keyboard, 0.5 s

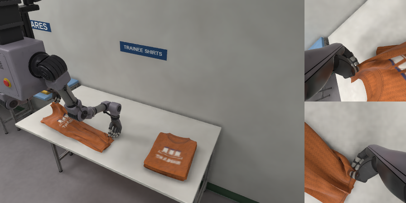R -289 1076 1229, -33 70 -64, 32 72 62, 12, tips 15 32 124, 22 60 125, 5 58 125, -12 58 122, -31 59 109. L -780 985 1528, -11 97 -21, -45 -24 -86, 0, tips 15 -43 122, 21 -58 125, 5 -57 125, -11 -53 122, -29 -53 109. Base. Camera 1900, 1 53 85, 100 -2 0

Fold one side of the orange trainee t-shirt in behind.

R> d1 f1 w1 x12 thumb 0 6 0 index -1 -7 0 middle 0 -8 0 ring 1 -8 0 little 1 -9 0
